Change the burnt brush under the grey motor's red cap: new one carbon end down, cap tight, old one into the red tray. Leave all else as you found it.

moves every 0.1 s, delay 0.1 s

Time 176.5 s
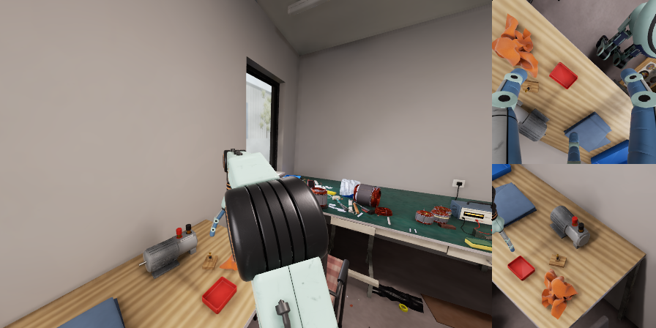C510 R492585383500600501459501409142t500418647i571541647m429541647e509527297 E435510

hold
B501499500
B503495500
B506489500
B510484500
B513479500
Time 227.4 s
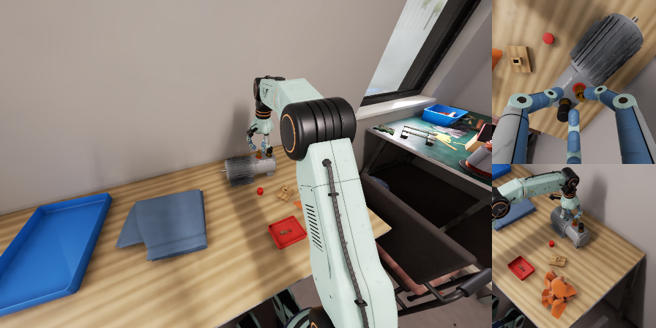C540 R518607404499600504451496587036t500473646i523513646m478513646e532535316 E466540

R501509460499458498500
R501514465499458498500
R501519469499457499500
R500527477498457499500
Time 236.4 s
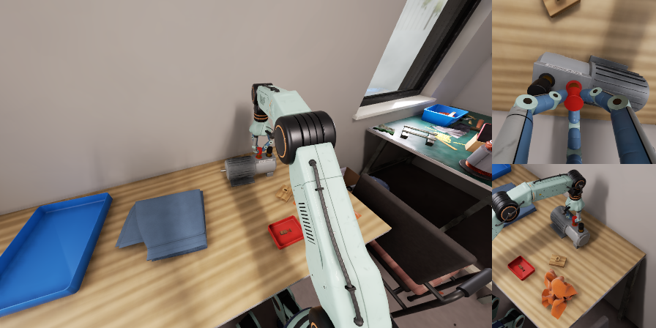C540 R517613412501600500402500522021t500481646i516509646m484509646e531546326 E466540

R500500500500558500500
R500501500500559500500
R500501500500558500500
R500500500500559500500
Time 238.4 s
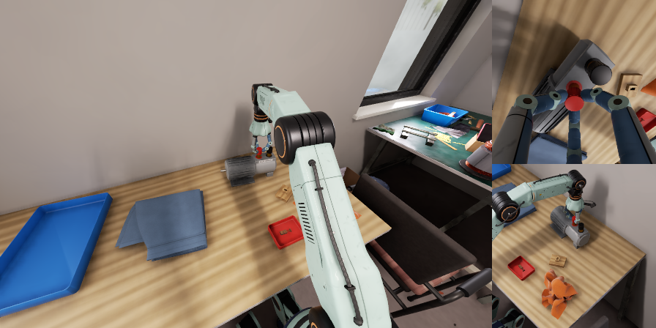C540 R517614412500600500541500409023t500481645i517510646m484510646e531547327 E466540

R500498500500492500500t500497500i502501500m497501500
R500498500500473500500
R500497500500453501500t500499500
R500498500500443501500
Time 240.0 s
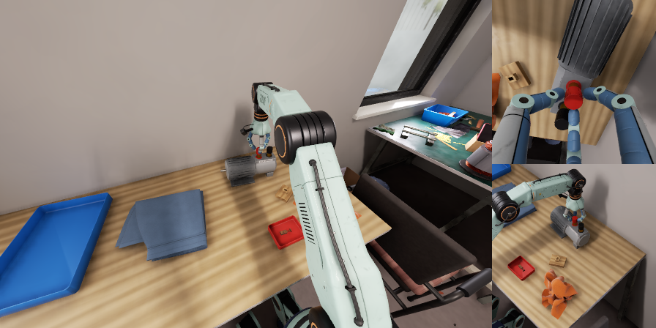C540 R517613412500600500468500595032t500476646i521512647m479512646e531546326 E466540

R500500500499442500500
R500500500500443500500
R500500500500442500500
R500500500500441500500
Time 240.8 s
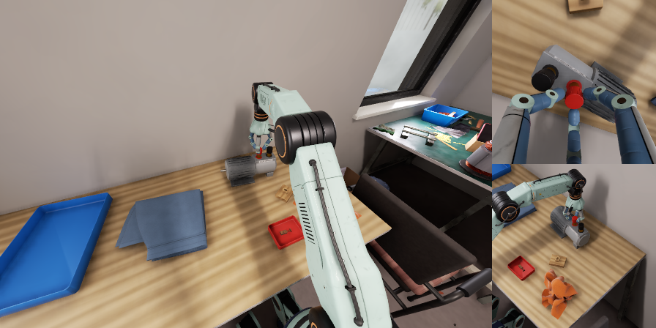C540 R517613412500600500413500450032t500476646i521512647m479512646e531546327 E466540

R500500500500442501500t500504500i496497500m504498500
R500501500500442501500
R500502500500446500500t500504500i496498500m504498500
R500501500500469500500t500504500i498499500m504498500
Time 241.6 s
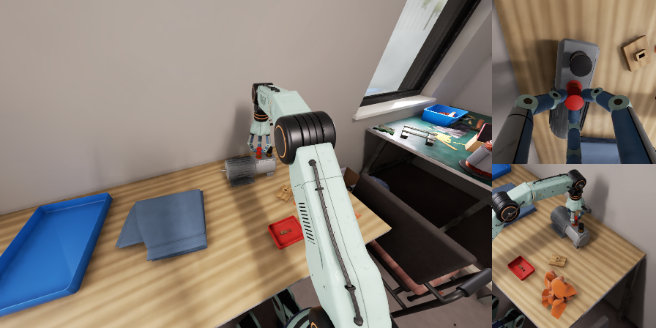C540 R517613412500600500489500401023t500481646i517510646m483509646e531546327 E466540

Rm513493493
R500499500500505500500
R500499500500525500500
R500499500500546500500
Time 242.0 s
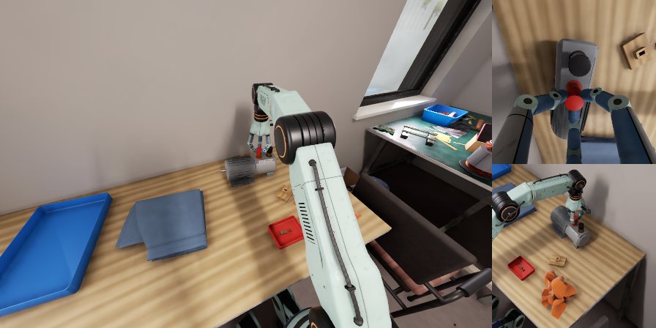C540 R517613412500600500473500404022t500481646i517509646m484510646e531546327 E466540

R500499500500556500500t500510496i486492493
R500499500500558499500t500511495i484491491m514491492
R500499500500558499500t500513494i482491490m516490491
R500499500500557500500i481490489m517489490
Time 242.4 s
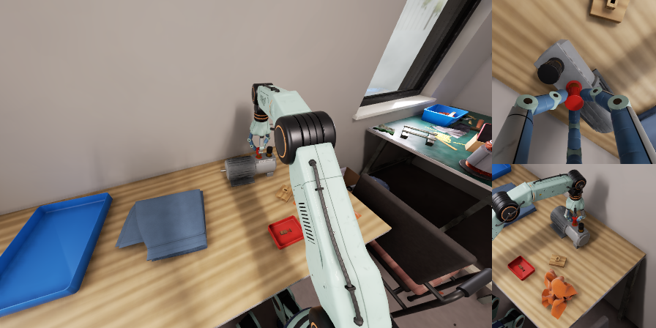C540 R517613412500600500414500449022t500481646i517509646m484510646e531546326 E466540

R500499500500558500500
R500499500500558500500
R500499500500559500500
R500499500500558500500
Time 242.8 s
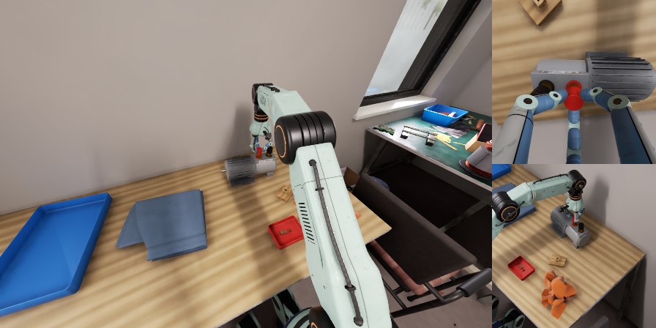C540 R517613412500600500406500534021t500481646i517509646m484509646e531546326 E466540

R500499500500558499500
R500499500500559499500
R499499500500558500500
R500499500500558500500t500514493i482491490m516490491
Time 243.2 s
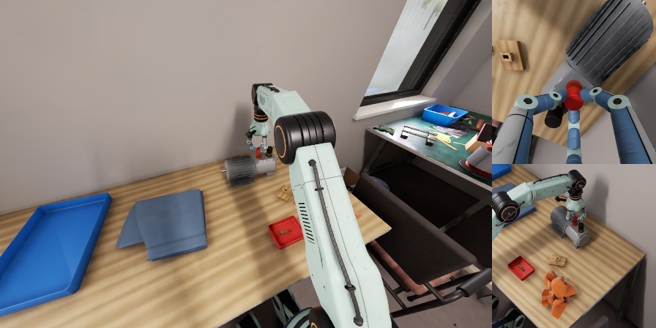C540 R517614412500600500468500595021t500481646i517509646m484509646e531546327 E466540

R500499500500558500500
R499499500500559500500
R499499500500558500500
R500499500500558500500
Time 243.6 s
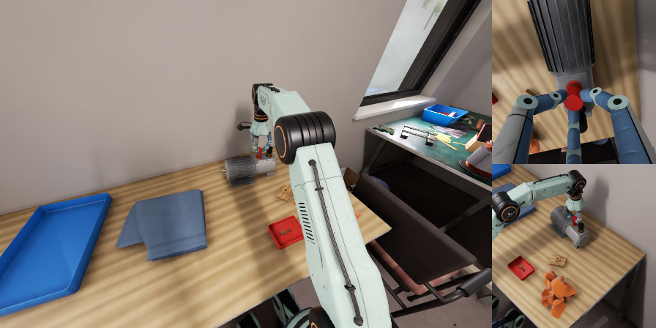C540 R517614412500600500562500578021t500481646i516509646m484509646e531546327 E466540

R500499500500558500500
R499499500500557499500
R499499500500559499500
R500499500500558500500
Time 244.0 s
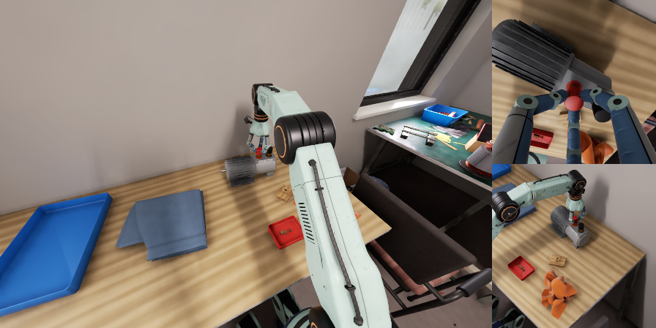C540 R517614412500600500599500512021t500481646i516509646m484509646e531546327 E466540

R500499500500558500500
R500499501500558499500
R499499501500557499500
R500499500501554500500t500510495i487493493m513491493
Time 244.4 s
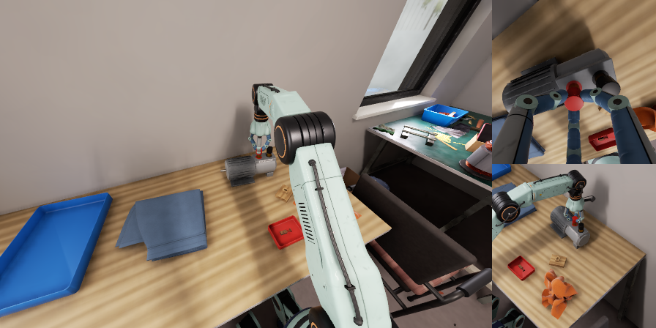C540 R517614412500600500572500431021t500482646i516509646m484509646e531547327 E466540

R500499500501532500500t500503499i495497498m505497498
R500499500500509500500t500499500i501500500m499500500
R500498501500498500500t500497500i502501500m497502500
R500498500500492500500t500497500i502501500
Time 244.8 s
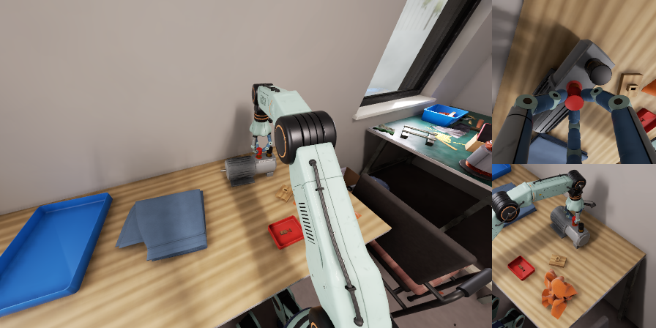C540 R517613412500600500542500409026t500480646i518511647m482511647e532546326 E466540

R500498500500473500500
R500498500500453500500t500499500
R500499500500444500500
R500500500500442500500
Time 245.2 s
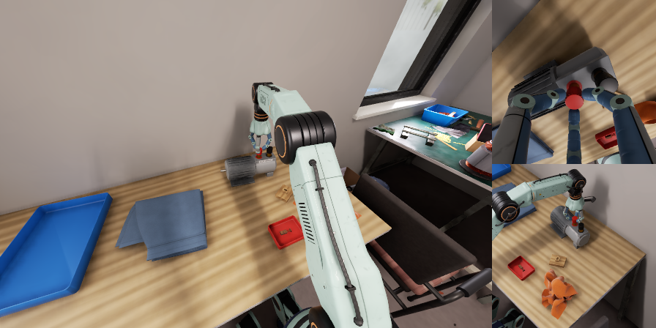C540 R517613412500600500580500440029t500478646i519511646m481511646e531546326 E466540

R500500500500442500500
R500500500500442500500
R500500500500442500500
R500500500500443501500
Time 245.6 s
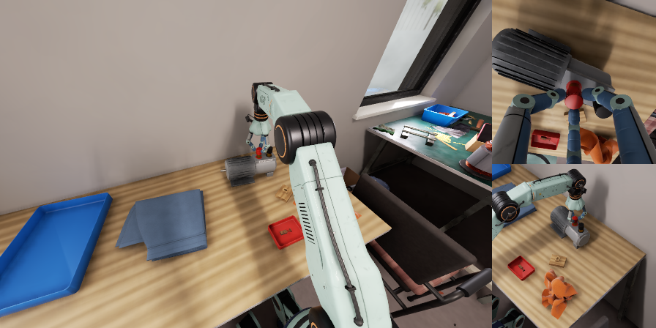C540 R517613412500600500597500524029t500478646i519511646m480511646e531546326 E466540

R500500500499442501500
R500500500500443500500
R500500500500443500500t500499500i501501500m499500500
R500500500500443500500
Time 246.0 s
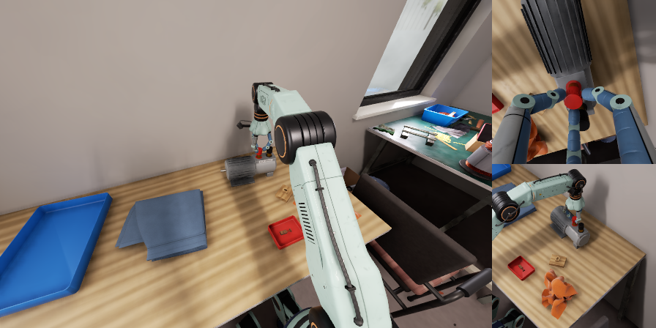C540 R517612412500600500532500595029t500478646i519511646m480511646e531546327 E466540

R500500500500443500500t500498501m499501500
R500500500500442500500i501501500m499501500
R500500500500442500500
R500500500500442500500
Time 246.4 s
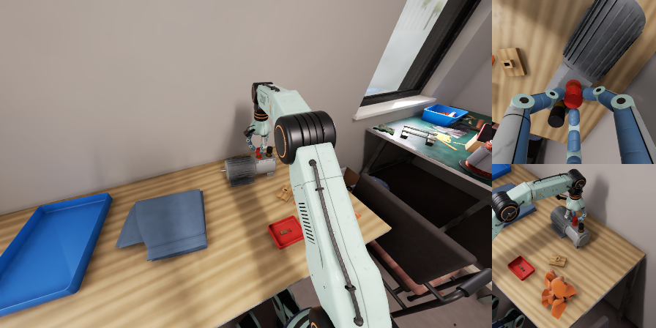C540 R517613412500600500457500590032t500476647i520512646m479512646e531546326 E466540

R500500500500443500500
R500500500500443500500
R500500500500442500500
R500500500500443500500
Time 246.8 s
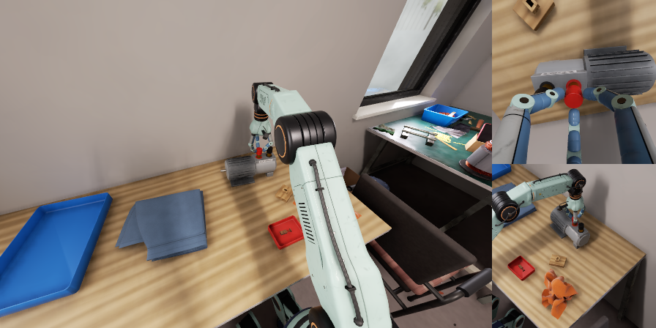C540 R517613412500600500401500513033t500476647i521512647m479512646e531546326 E466540

R500500500500443500500
R500500500500443500500
R500500500500442500500
R500500500500442500500t500505500i496497500m504498500
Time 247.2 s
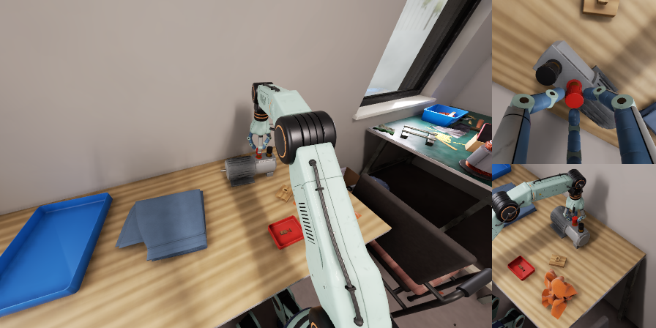C540 R517613412500600500419500441033t500476647i521512647m479512646e531546326 E466540

R500502500500442500500
R500503500500446500500t500505500m504498500
R500502500500468500500t500505500i500500499m504497500
R500501500t500501500i499499500m500499500
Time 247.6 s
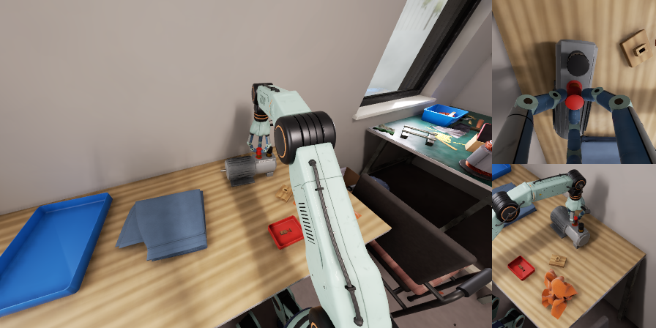C540 R517613412500600500489500401025t500480647i518511647m482510647e531546327 E466540

R500501500500500500500t500506497i492495496m507496497
Rt500510494i486491493m513493493
Rt500511495i486491493m514493493
hold
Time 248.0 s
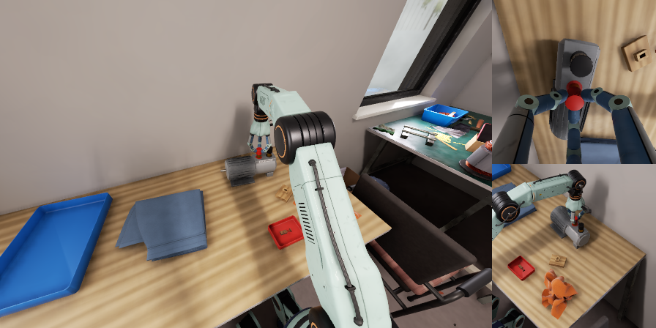C540 R517614412500600500489500401022t500482646i517510646m483509646e531546327 E466540

R500499500500505500500
R500499500500525500500m512494494
R500499500500546500500
R500499500500556500500t500511495i485492493m513493493
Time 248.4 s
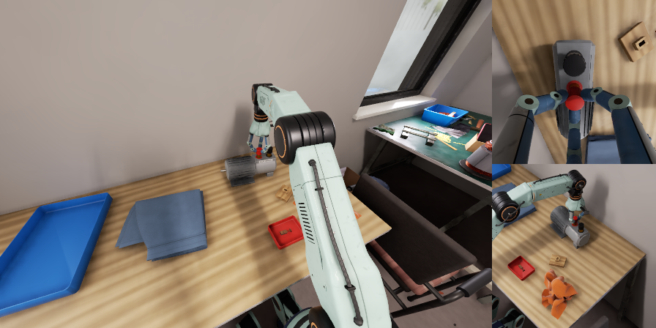C540 R517614412500600500454500411022t500482646i518509646m484510646e531546327 E466540

R500500500500558500500t500512494i483492491m514491492
R500500500500559500500t500514493i481491490m516490491
R500499500500559500500i480490489m516490490
R499499500500559499500
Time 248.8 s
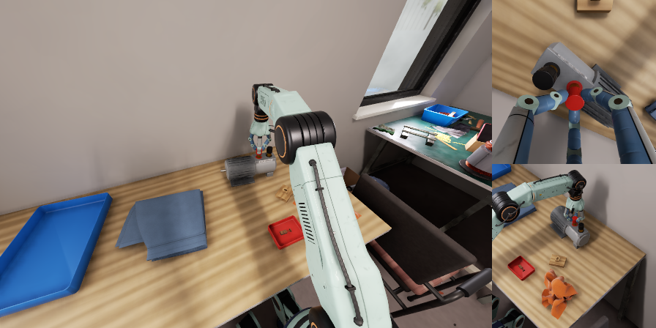C540 R517614412500600500405500469022t500482646i517510646m484510646e531546327 E466540

R499499500500558499500
R499499500500558500500
R499499500500559500500
R499499500500558500500i481491490m517491491
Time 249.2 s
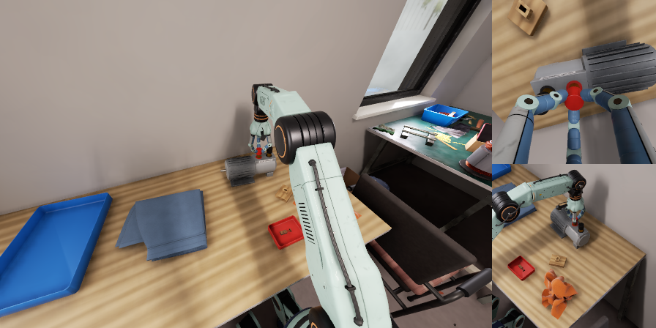C540 R517614412500600500416500554021t500481646i517509646m484509645e531546327 E466540

R499499500500558500500
R499499500500558500500
R499499500500558500500
R499499501500557500500
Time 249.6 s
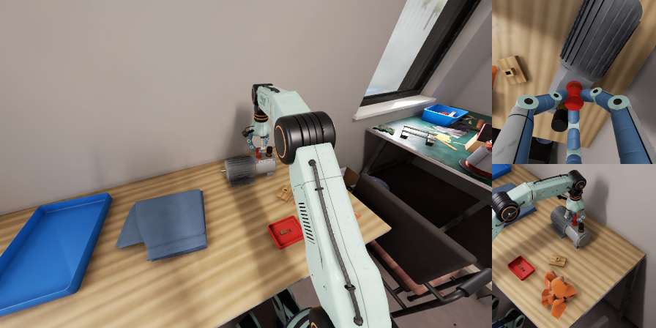C540 R517614412500600500501500600021t500481646i516509646m484509646e531546327 E466540

R499499501500557500500
R500499500500557499500
R500499501500557499500
R499499501501558500500
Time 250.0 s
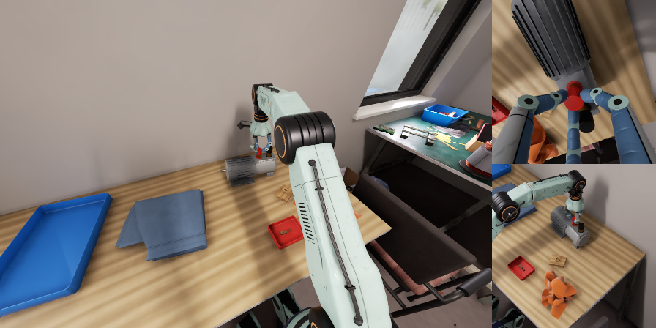C540 R517614412500600499570500571021t500481646i516510646m483509646e531547327 E466540

R500499500501559500500t500515493i483490491
R500499500500558500500
R500499501500558500500
R500500501500558499500
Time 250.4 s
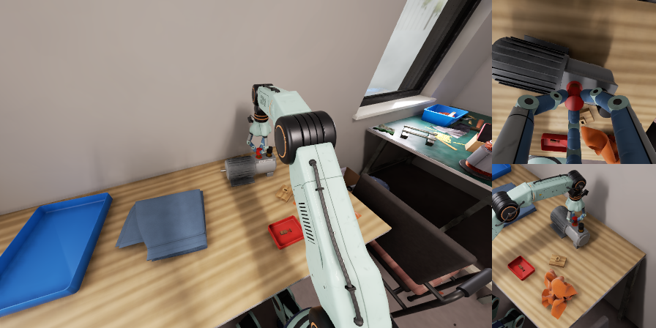C540 R517614412500600500600500491021t500482646i516510646m484509646e532546326 E466540

R500500500500559499500
R500499500500558500500
R500499500500553500500t500511495i486492493m514493493
R500499500500532500500t500504499i495497498m505497498
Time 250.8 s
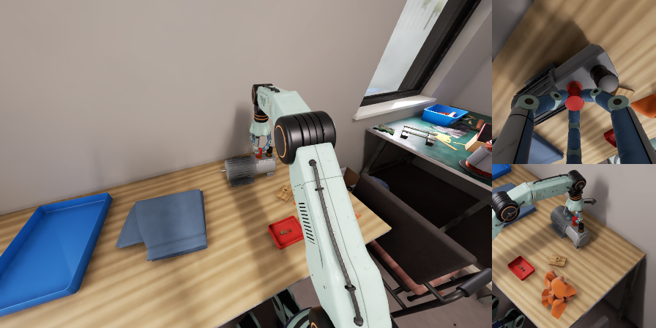C540 R517614412500600500557500418021t500482646i517510646m484510646e531546326 E466540

R500499500500509500500t500499500i501501500m499500500
R500498500500498500500t500497500i502502500m497501500
R500498500500492500500t500496500i503502500m497502500
R500497500500474500500t500497499
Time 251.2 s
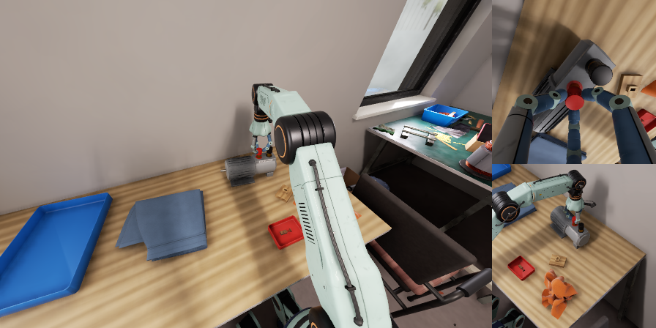C540 R517614412500600500544500410027t500479647i519511647m482511646e531546326 E466540

R500497500500455500500
R500499500500446500500t500499500m499500500
R500500500500445500500t500499501m499500500
R500500500500445500500
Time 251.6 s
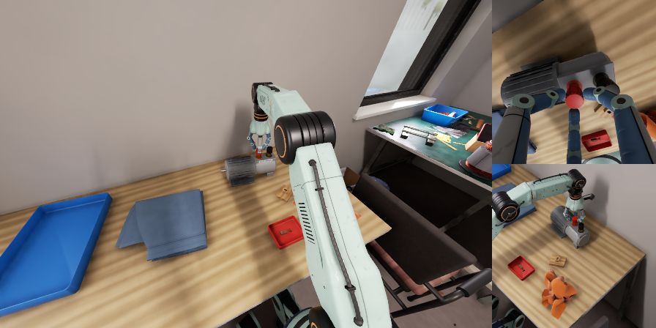C540 R517613412500600500594500466031t500477646i521512647m480512646e531546326 E466540

R500500500500445501500t500499500
R500500500500444501500
R501500500500444500500
R500500500500445500500
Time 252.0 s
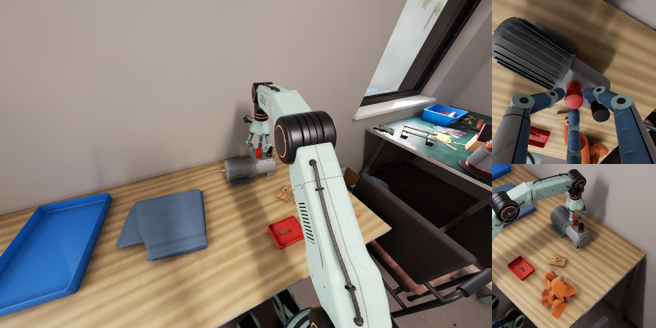C540 R517613412500600500587500549032t500476646i521512647m480512646e531546326 E466540

R500500500500445500500
R500500500500445500500
R500500500500445500500
R500500500499446500500
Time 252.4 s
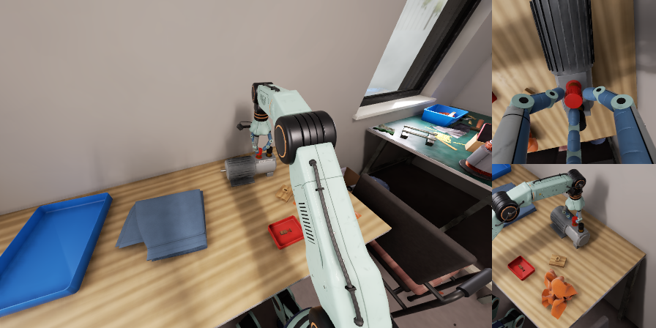C540 R517613412500600500521500598032t500476646i521512647m480512646e531546326 E466540

R500500500499446500500t500504500i495497500m504498500
R500503500500445501500
R500505500500449501500t500504500m504498500
R500504500500470500500t500499500i495497500m504497500
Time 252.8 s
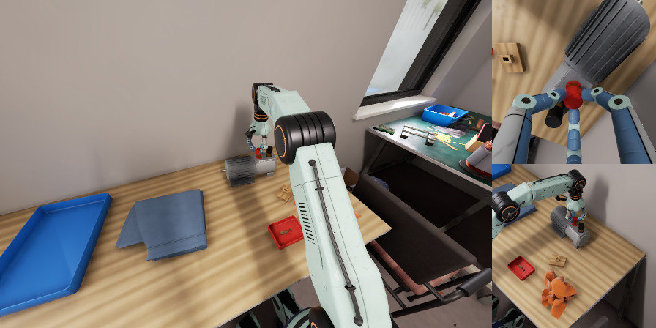C540 R517614412500600500444500583026t500479647i517510647m482510647e531546327 E466540

R500502500500492500500t500503499i495496498m504497498
R500501500t500509496i488492493m511494494
Rt500516493i483489488m518491489
Ri482488488m519491489
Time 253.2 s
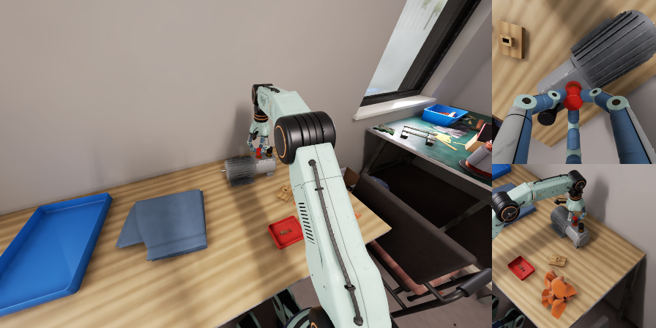C540 R517614412500600500438500578022t500480646i515509646m483509646e531546327 E466540

Ri483489489m518491490
R500500500500504500500i482488489
R500500500500521500500t500516492i480487487m520489488
R500500500500538499500t500517492i479487487m521489488
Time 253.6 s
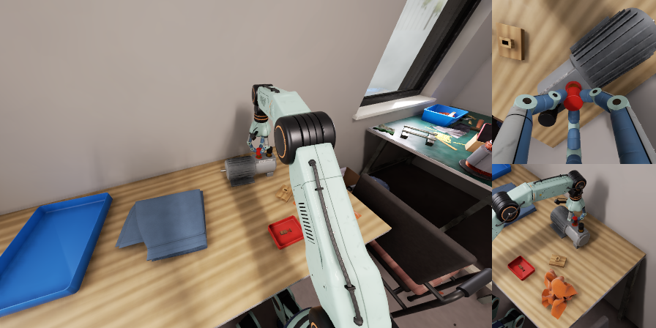C540 R517614412500600500444500583022t500480646i516509646m484509646e531547327 E466540

R500500500500546499500i477487486m521487487
R500500500500547500500t500520490i475486483m523486485
R500500500500549500500
R500500500500548500500
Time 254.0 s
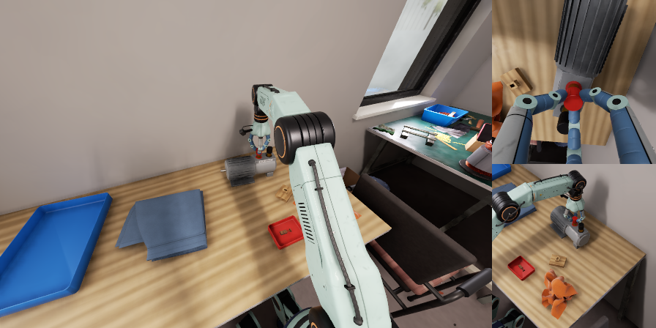C540 R517614412500600500510500600021t500480646i516508646m485510645e531547327 E466540

R499500500500548500500
R499500500500549500500
R499500500500548499500
R499500500500545499500
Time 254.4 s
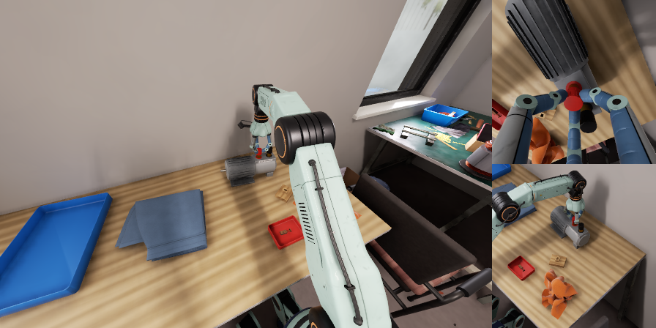C540 R517614412500600500574501567021t500481646i516508646m485510645e531547327 E466540

R499499500501534500500
R499499500501522500500t500519490i475486483m523485484
R499500500500517500500
R499500501500516500500
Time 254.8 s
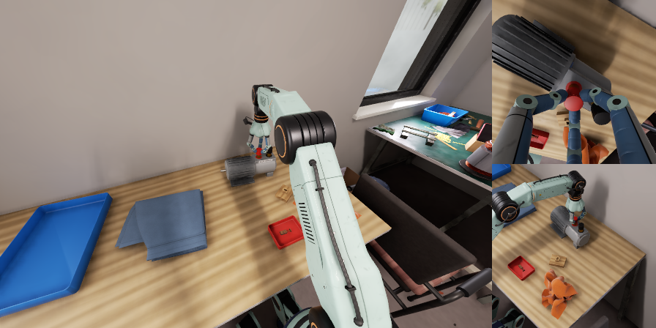C540 R517614412500600500597500526021t500481646i516509646m485510645e531546326 E466540

R499499501500515500500
R499499500500515500500
R499500501500515500500
R499499501500516500500i474487483m522483484
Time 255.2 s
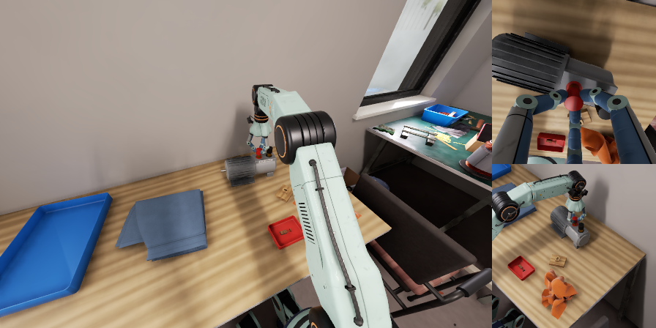C540 R517614412500600500600500500021t500481645i516508646m485510645e531546327 E466540

R499499501500516500500
R499500501500516500500
R499499501500516500500
R499499501500516500500
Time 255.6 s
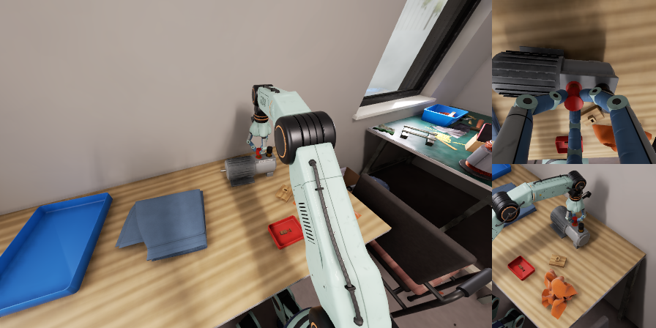C540 R517614412500600500598500478021t500481645i516508646m485511645e531546327 E466540

R499499501500516500500i473489483
R499499501500515500500m520481484
R499499501500511500500
R499499501501508500500
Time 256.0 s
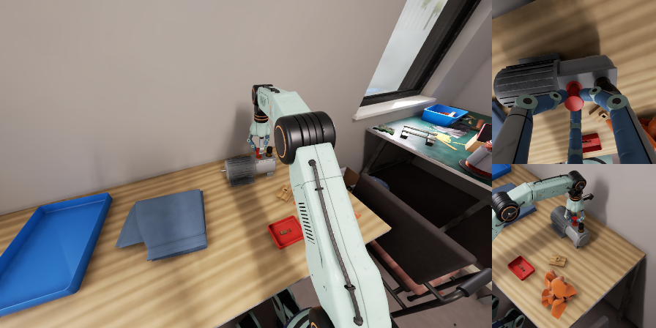C540 R517614412500600500590500457021t500481645i517507646m486512645e531546327 E466540

R499499501501506500500i472491483
R499499501500506500500i471492483m519479484
R500499501500506500500
R500499501500505500500
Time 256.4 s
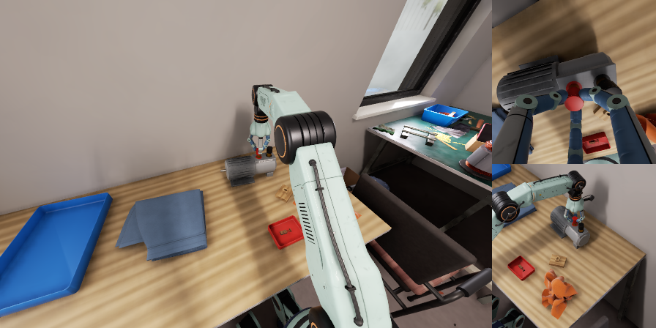C540 R517614412500600500586500449021t500481645i517507646m486512645e531546326 E466540

R499499501500505500500i471493483m518478484
R499499501500506500500
R500499501500506500500i470493483m518477484
R500499501500506500500
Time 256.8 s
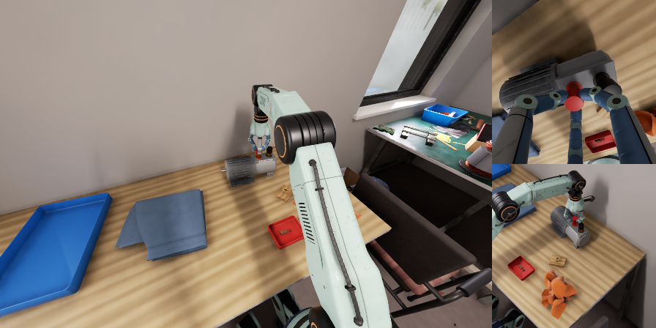C540 R517614412500600500581500442021t500481645i517507646m486512645e531546327 E466540

R500499501500506500500t501518490i470494483m517476484
R500500500500498500500
hold
Rt501518490i469495482m517476484
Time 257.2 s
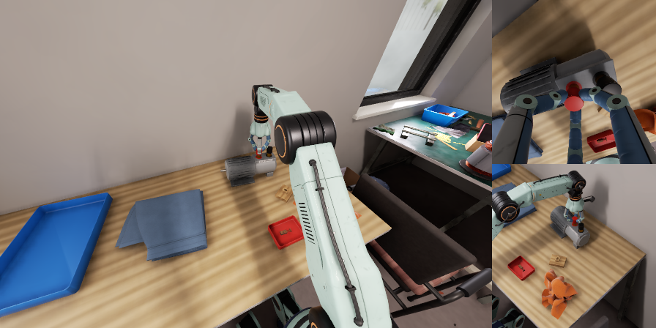C540 R517615412500600500582500442021t500481645i517507646m486511645e531546326 E466540

hold
hold
R500500500500498500500t500510496i485495493m511489493
R500500500500496500500t500500501i500499500m501500500
R499499500500497500500t500498500i502501500m498501500
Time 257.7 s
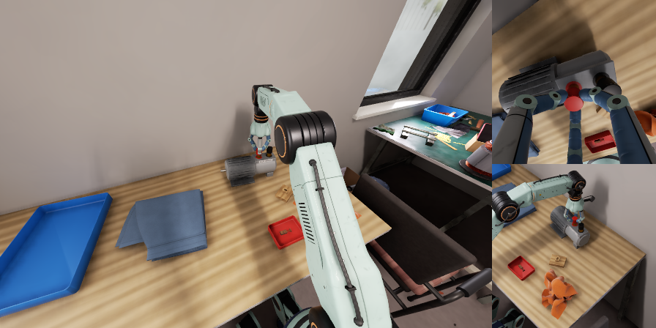C540 R517614412500600500583500445021t500481645i517507646m485511645e531546326 E466540

R499498500500497500500t500497500i502502500m497501500
R500494500
R500488500t500500499i499500500m500499500
R500481500t500488500i511507500m489505500
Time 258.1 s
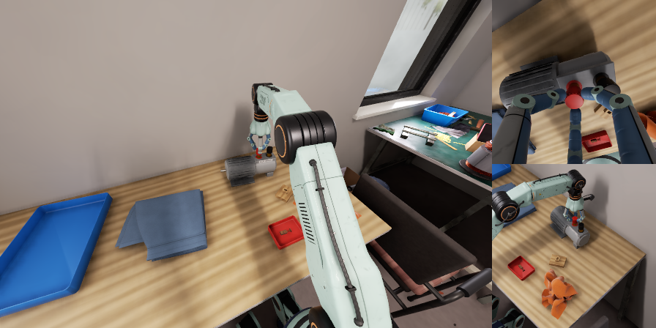C540 R517611412500600500585500448028t500478646i520509646m483513646e531546326 E466540

R500476499t500485501i513509500m486506501
R501471496m486506501
R502467492i507505500
R503470487t500497500
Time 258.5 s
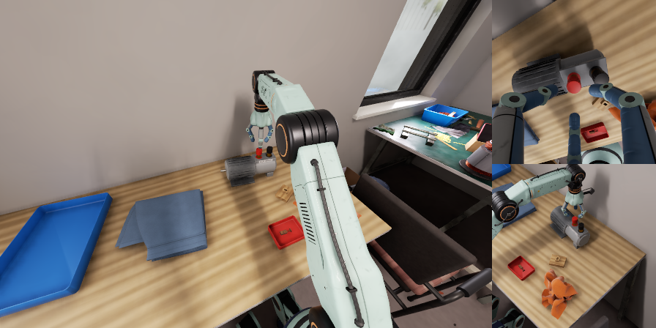C540 R517601411500600500585500448055t500464646i531517646m470518647e532545325 E466540

R503475484
R503480484i500501500m499500500
R503484485i500501500m499500500
R503489488
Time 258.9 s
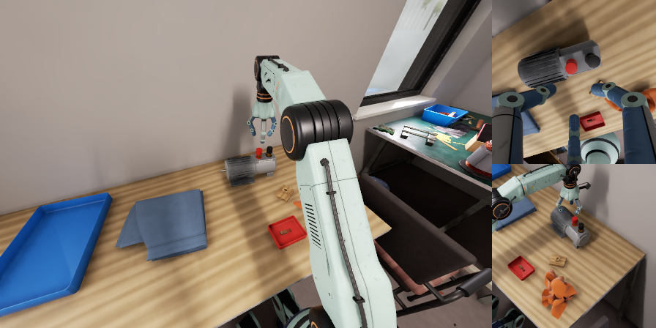C540 R519590403500600501585500448059t500462646i533519646m468519647e533537318 E466540

R502492492
R501495496
hold
hold
